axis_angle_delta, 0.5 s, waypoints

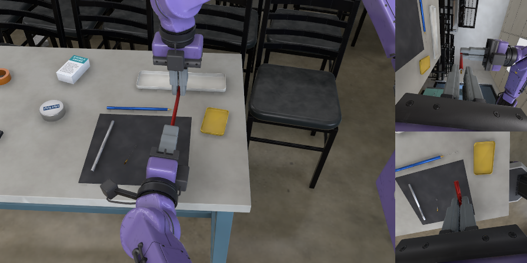R 528 -329 158, 0 0 -100, -100 0 0, 6. L 528 -195 150, 0 -100 0, -11 0 99, 13. Camera 434 296 693, 6 -68 -73, -100 -10 1

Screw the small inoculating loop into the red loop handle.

right position: 0.0 0.0 0.0; gripper: 0.0
left position: 0.0 0.0 0.1; rotation: 0.01 1.00 0.02 20.7; gripper: 0.0
